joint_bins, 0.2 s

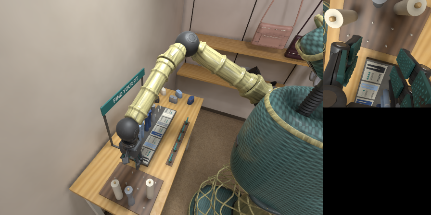R joints 118 1 64 94 -61 -65 -6, 647 228 253, 0 0 -100, 100 -8 0, 56. Torso joints 721. Camera 413 579 963, 21 -71 -67, -95 -32 4

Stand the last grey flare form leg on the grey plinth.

123 111 129 115 129 129 133 127 128
